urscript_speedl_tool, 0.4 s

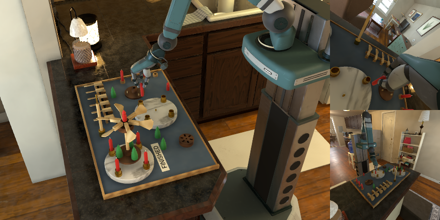R -114 960 1299, 0 100 1, -100 0 7, 1, tips 16 35 124, 16 57 125, 7 45 63. Base. Camera 2008, -1 65 76, 100 1 0

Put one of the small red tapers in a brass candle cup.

speedl(in_tool([0.037, 0.006, 0.018, -0.02, 0.00, -0.07]), a=5)
rq_move(254)
set_thumb([0.000, 0.000, 0.000])
set_index([0.000, 0.000, 0.000])
set_middle([0.000, 0.000, 0.000])
set_base([0.000, 0.000, 0.000])
